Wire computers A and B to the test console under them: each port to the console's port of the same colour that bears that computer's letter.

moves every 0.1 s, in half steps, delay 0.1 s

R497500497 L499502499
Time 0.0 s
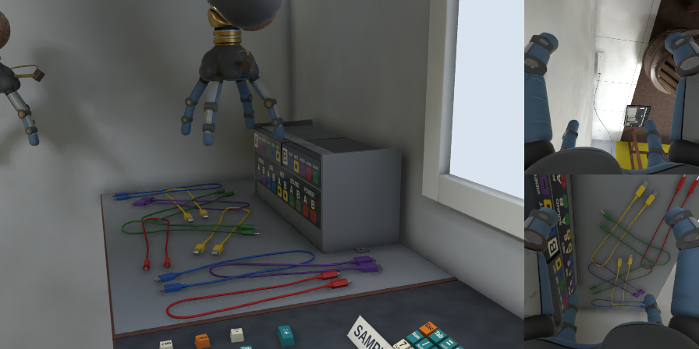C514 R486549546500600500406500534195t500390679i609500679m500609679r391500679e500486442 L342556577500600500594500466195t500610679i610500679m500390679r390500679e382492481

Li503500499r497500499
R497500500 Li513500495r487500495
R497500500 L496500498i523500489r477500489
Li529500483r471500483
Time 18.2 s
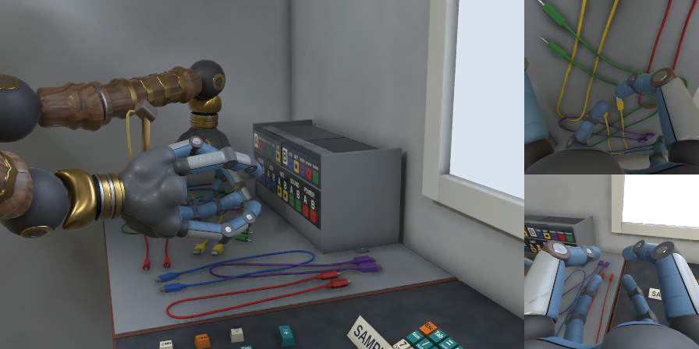C514 R497555443584509553533571437055t500463679i537500679m500537679r463500679e415491320 L469591547491599505446499416021t500520663i646500657m500480662r356500659e400527469

L572474436493526490500e521470505
L561478448495522491500
L543484461496514493500
L527490474497508494500
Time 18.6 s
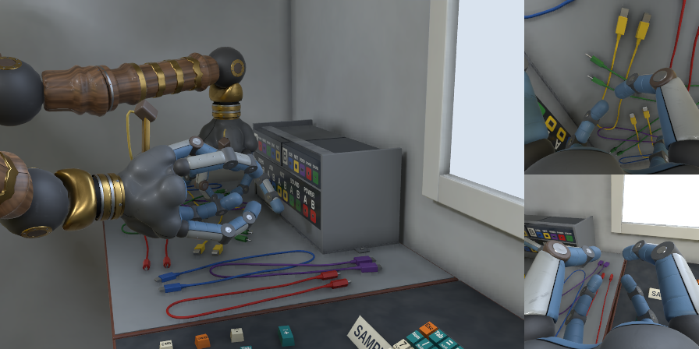C514 R497555443584509553533571437055t500463679i537500679m500537679r463500679e415491320 L485586533498600502431499428021t500520663i646500657m500480662r356500659e404521468

L512496489497504497500
L502500496499502499500
hold
hold
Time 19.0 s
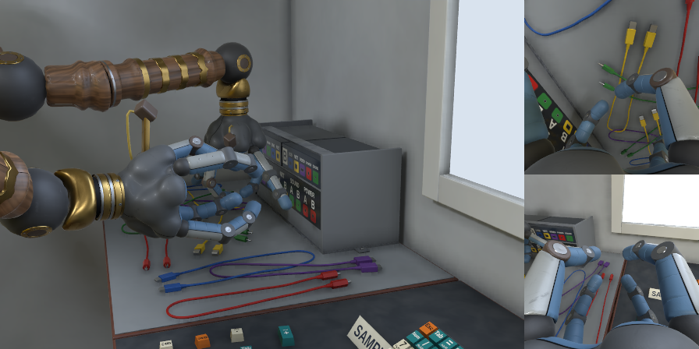C514 R497555443584509553533571437055t500463679i537500679m500537679r463500679e415491320 L489584530500600500428500431021t500520663i646500657m500480662r356500659e404519468

L502516496500494500500
L507536490500488500500
L512556486500482500500
L513566485501478499500e505514517
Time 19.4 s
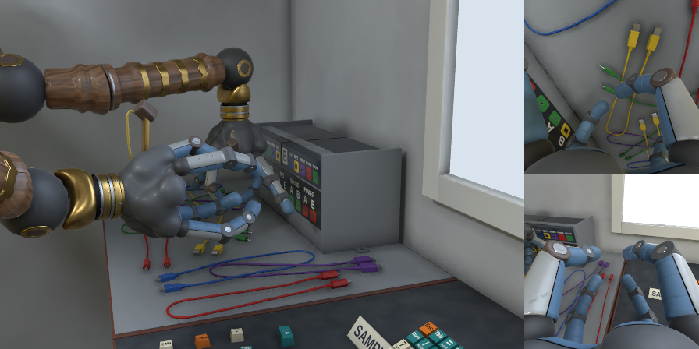C514 R497555443584509553533571437055t500463679i537500679m500537679r463500679e415491320 L490588529500600500431500428021t500520663i646500657m500480662r356500659e404520469

L512564486501480499500
L509552486500486497500
L504538490499492499500
L500526494500496500500
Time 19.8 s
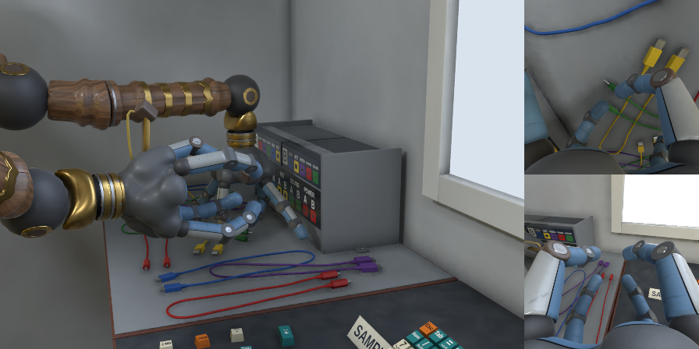C514 R497555443584509553533571437055t500463679i537500679m500537679r463500679e415491320 L493601527500600500442500419021t500520663i646500657m500480662r356500659e404524471

L500520497
L500518497
L500514497
L499508499
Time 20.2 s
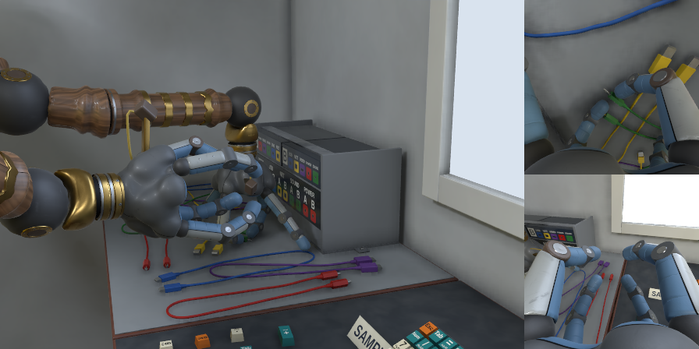C514 R497555443584509553533571437055t500463679i537500679m500537679r463500679e415491320 L493606526500600500443500418021t500520663i646500657m500480662r356500659e404526472

L499504499m500500501
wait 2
L499506499t500496501m500504501r498500498
hold
L499508499t500496500m500505500
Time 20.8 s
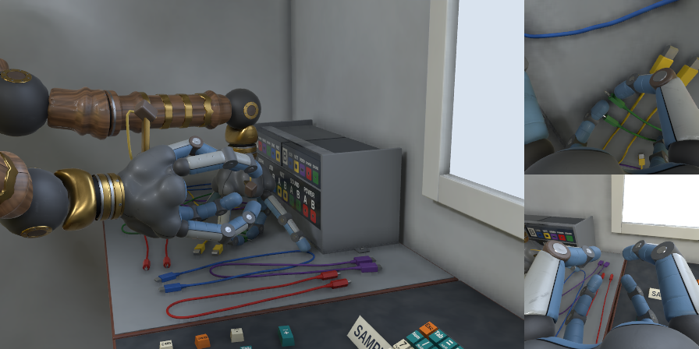C514 R497555443584509553533571437055t500463679i537500679m500537679r463500679e415491320 L493607526500600500443500418019t500519662i646500657m500480662r356500659e404526472

L499510499t500495500m500505500
L499510499m500505500
L499510499t500496501
Lt500500499i499500501m500502498r498500498
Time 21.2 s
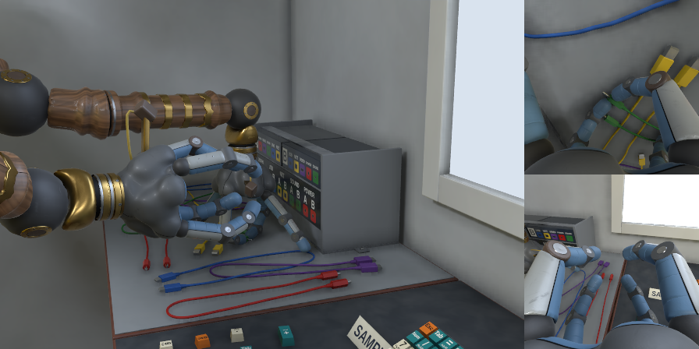C514 R497555443584509553533570437055t500463679i537500679m500537679r463500679e415491320 L493607526500600500443500418009t500514662i646500657m500485662r357500660e404526472

L499508499t500499498i495500504m500504497r501500500
L499498499t500497498i494500505m500505497r502500501
L499486499t500497499i494500505r501500501
L497476497i495500504r499500500
